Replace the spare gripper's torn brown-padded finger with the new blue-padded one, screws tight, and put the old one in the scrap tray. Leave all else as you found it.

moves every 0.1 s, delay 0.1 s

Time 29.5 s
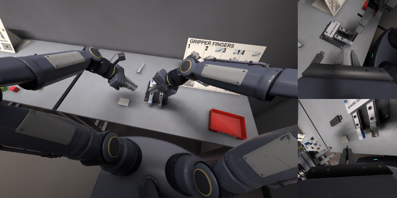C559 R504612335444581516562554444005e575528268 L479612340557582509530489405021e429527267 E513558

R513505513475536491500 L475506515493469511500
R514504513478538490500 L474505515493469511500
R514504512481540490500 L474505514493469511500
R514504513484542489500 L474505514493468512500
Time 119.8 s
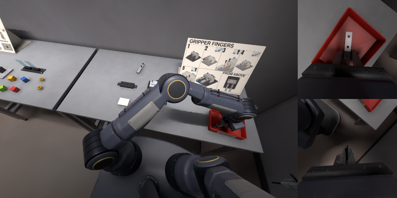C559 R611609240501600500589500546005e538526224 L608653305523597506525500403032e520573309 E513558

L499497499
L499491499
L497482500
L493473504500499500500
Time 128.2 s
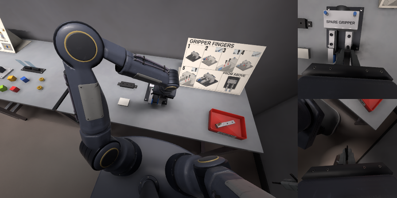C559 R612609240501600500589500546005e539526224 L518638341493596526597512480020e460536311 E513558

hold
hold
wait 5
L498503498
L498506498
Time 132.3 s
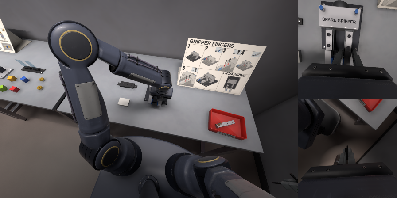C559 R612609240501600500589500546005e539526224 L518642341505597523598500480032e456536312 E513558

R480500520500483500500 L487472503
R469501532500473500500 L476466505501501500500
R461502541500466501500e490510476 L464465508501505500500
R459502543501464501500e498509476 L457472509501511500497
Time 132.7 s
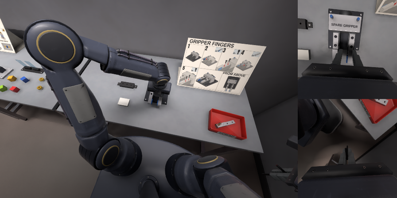C559 R602610251501600499572500570005e534529217 L511630343506597524598500479032e444532302 E513558

R458502544501463501500e508507477 L452481511501519499500
R458502544501463501500e518503480 L450488511502526498500
R461503542500465501500e527499488 L452493511503529498500
R465502539501468501500e532496497 L455495510503528499497
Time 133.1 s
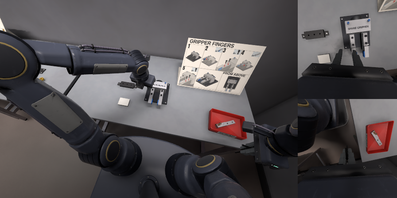C559 R585611269501600499526501597005e541531209 L491622348515596523587498451029e430529286 E513558

R466502538501469501500e536493504 L456495510503528499500
R465502538501469501500e541491512 L455495510503529499500
R465502539501469501500e546490522 L457496509502528499500
R462502543501466501500e555491536 L458496509502527499500
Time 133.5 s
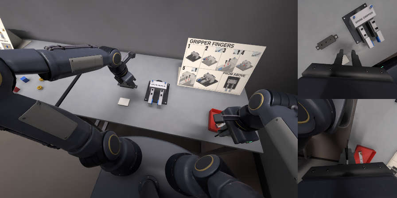C559 R570612285501600499481501598005e558527215 L472621352526595518560499420026e427529278 E513558

R461502544500465501500 L464496507502523499500
R461502543500465501500 L475498504502517499500
R463502541501466501500 L486498502501510499500
R462502542501466501500e556521583 L494499501500505500500
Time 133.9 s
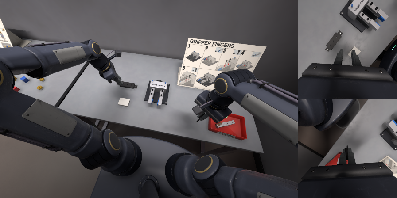C559 R554613302501600499436502576005e586528240 L459619354533594512535500406026e426529279 E513558

R459502544501464501500
R458503545500464501500
R459503544500464501500
R460503544501463500500
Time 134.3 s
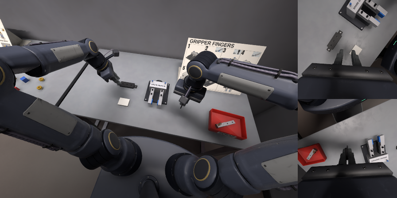C559 R539614318501600499408501540005e595537268 L458619355533594511532500405026e426529279 E513558

R461503543501464500500
R466507536501470501500
R473513529501476501500
R485516517501485501500
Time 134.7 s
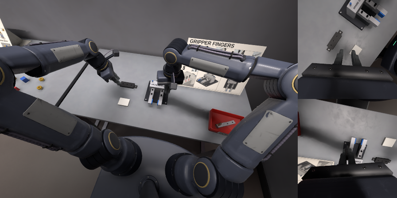C559 R521617337501600499401500486005e586551298 L458619355533594511532500405026e426529278 E513558

R494516508501492500500
R500512502
R501509500
R501505499
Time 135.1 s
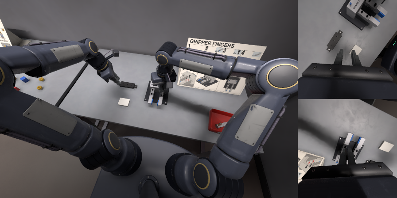C559 R517622341501600500403501475005e584553302 L458619355533594511532500405026e426529279 E513558

R501502499
hold
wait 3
L501499498
hold
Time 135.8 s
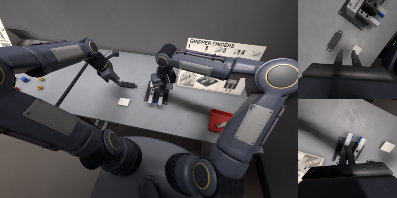C559 R518624341501600500403501475005e584554302 L458619354533594511532500405026e426529279 E513558

hold
hold
R503502505499500501500
R505504510
R506506509
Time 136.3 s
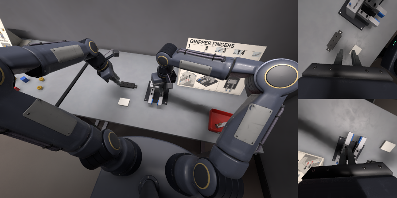C559 R519625344500600499403500475005e585555303 L458619354533594511532500405026e426529279 E513558

R504505505
R502505502
R500505500
R500505499
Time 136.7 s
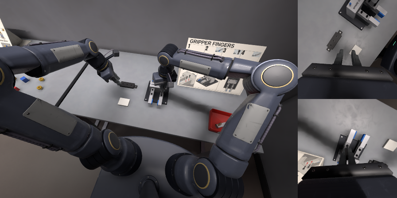C559 R519628345500600499403500475005e585557304 L458619354533594511532500405026e426529278 E513558

R501504499
R501504499
L501500499
hold
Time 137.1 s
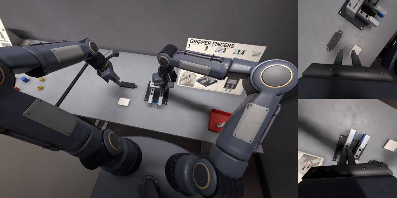C559 R519628345500600499403500475005e585557304 L458619354533594511532500405026e426529279 E513558

hold
R501504499500523500500
R500504499500546500500e495492496
R500504499500556500500
R500504499500556499500
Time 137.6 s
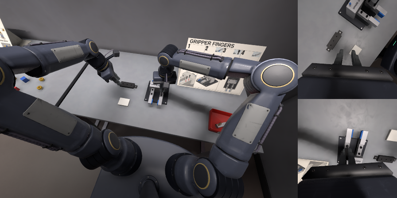C559 R519628346499600499400499507005e584555303 L458619355533594511532500405026e426529279 E513558

R501504499500557499500
R501504499500557500500
R501504499501557500500
R501504498500557499500e490491494
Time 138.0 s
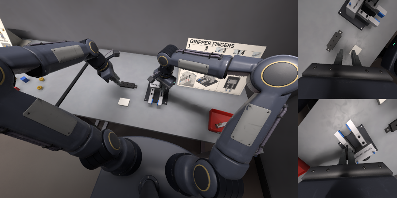C559 R519628346499600500437500578005e580549300 L458620355533594511532500405026e426529279 E513558

R501504498500557499500
R501504499500557500500
R501504498500556500500
R501504498499558500500
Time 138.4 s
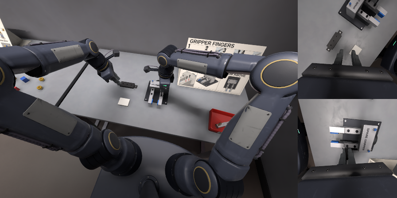C559 R519628346500600501524499597005e574543295 L458619355533594511532500405026e426529279 E513558

R500504498499557500500
R500504498500557500500
R500504498500558500500
R501504498500557500500
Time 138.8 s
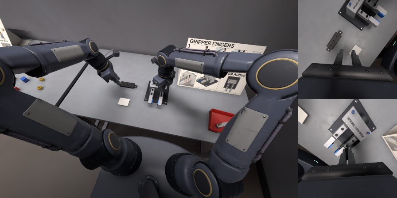C559 R519628346500600501582499558005e570540293 L458619355533594511532500405026e426529279 E513558

R501504498500557501500e490496497
R501504498500557501500
R500504498500556501500
R500504498499557500500
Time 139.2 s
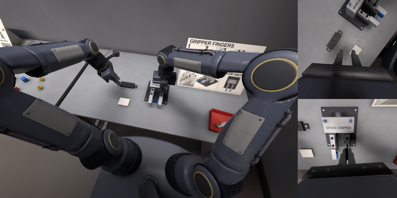C559 R520628346500600501595500469005e564537290 L458619355533594511532500405026e426529279 E513558

R500504498499558500500
R500504498500556500500
R500504498501556500500
R500504498500557500500
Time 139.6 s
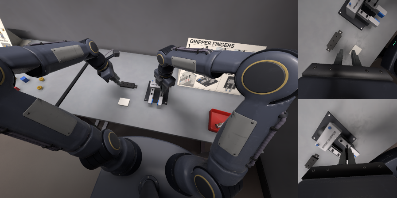C559 R520628346501600500542499409005e557534287 L458619355533594511532500405026e426529279 E513558

R500504498500557501500
R500504498500554500500
R500500499501535500500
R500497499500511500500
